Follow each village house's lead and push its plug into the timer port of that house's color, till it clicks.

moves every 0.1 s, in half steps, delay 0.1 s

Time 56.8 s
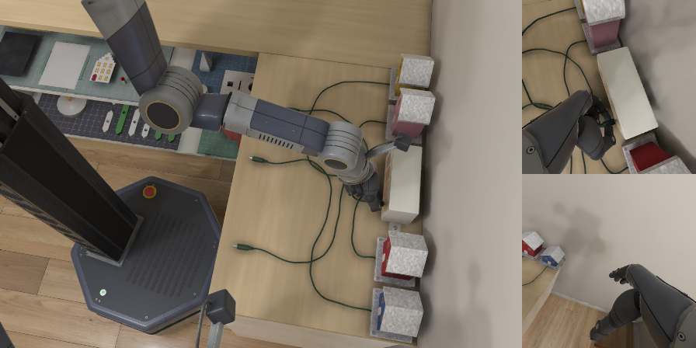C567 R498658238500600501594500466096t515488623i521606624m504606625r487607622l472604602e418660241 L553733330536575444486446417000t516464606i518445609m507455563r490457556l478458551e456672359

L511492496525500492500
L509492496515500494500
hold
hold
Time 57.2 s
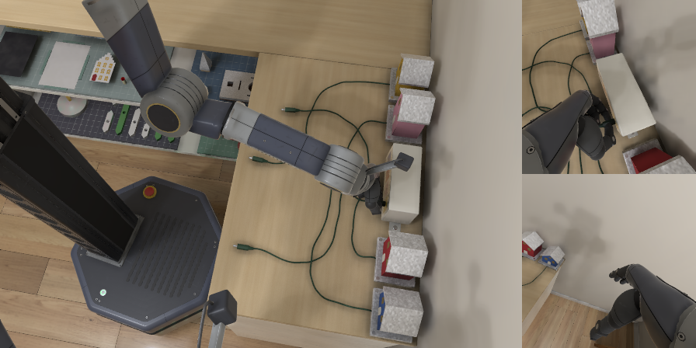C567 R498658238500600501594500466096t515488623i521606624m504606625r487607622l472604602e418660241 L554733331539580454485457411000t516464606i518445609m506455563r490457556l478458551e457671357

L510492498
hold
L504494500
L499496503
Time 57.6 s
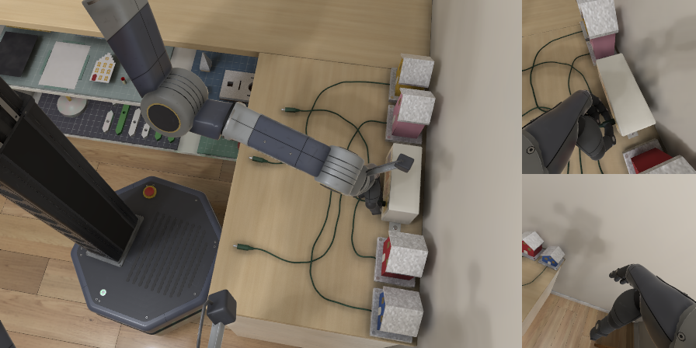C567 R498658238500600501594500466096t515488623i521606624m504606625r487607622l472604602e418660241 L554733331539580454485457411000t516464606i518445609m507455563r490457556l478458551e457672358

L495498504
L493498503
hold
hold
